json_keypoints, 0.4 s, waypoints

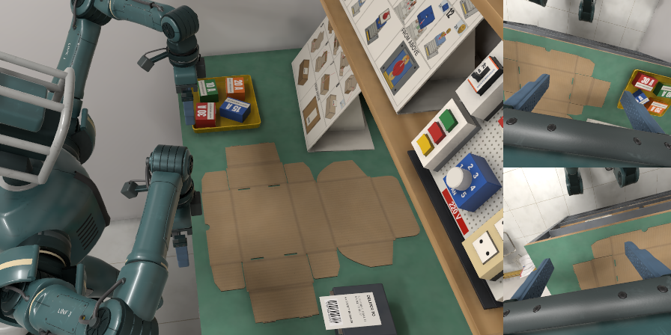R 327 -134 1038, 0 0 -100, 0 100 0, 110. L 368 199 1103, 0 0 -100, 0 100 0, 110. Base. Camera 362 -829 1946, 10 69 -72, 99 -15 0
{"right": {"points": [326.8, -134.3, 1158.3, 326.5, -199.4, 1038.3, 326.6, -69.4, 1038.2]}, "left": {"points": [367.7, 199.4, 1223.2, 367.4, 264.3, 1103.1, 367.6, 134.3, 1103.3]}, "base": [0.0, 0.0, 0.000]}

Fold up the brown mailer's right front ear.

{"right": {"points": [325.5, -135.1, 1158.6, 325.4, -200.1, 1038.6, 325.5, -70.1, 1038.7]}, "left": {"points": [366.3, 198.5, 1223.9, 366.3, 263.6, 1103.9, 366.4, 133.6, 1103.8]}, "base": [14.2, 11.2, 0.005]}
